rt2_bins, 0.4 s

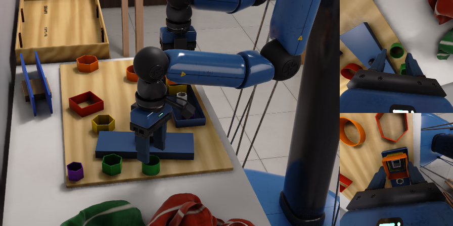R 309 -78 812, 1 0 -100, -100 0 -1, 60. L 443 281 794, 0 0 -100, 71 70 0, 53. Base. Camera 611 1307 1550, -17 -83 -53, -98 19 2

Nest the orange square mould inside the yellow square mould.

0 128 128 125 128 128 128 104 129 128 127 128 128 128 112 128 128 128
